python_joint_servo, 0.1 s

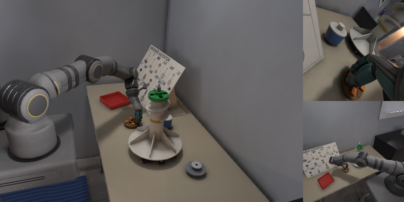R joints -43 79 3 39 -28 89 142, 468 280 27, 0 1 -100, 0 -100 -1, 13, tips 13 26 105, 18 53 105, 3 52 105. Torso joints 499. Base. Camera 193 -678 657, 30 83 -47, 95 -31 5
arm.servo_j([-0.751, 1.386, 0.050, 0.686, -0.491, 1.555, 2.473])
arm.gripper.move(0.013)
arm.move_thumb(0.013, 0.026, 0.105)
arm.move_index(0.018, 0.053, 0.105)
arm.move_middle(0.003, 0.052, 0.105)
torso.move(0.499)
base.move(0.000, 0.000, 0.000)

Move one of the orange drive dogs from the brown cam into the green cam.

arm.servo_j([-0.751, 1.388, 0.050, 0.684, -0.491, 1.555, 2.472])
arm.gripper.move(0.005)
arm.move_thumb(0.013, 0.030, 0.104)
arm.move_index(0.018, 0.049, 0.105)
arm.move_middle(0.003, 0.047, 0.105)
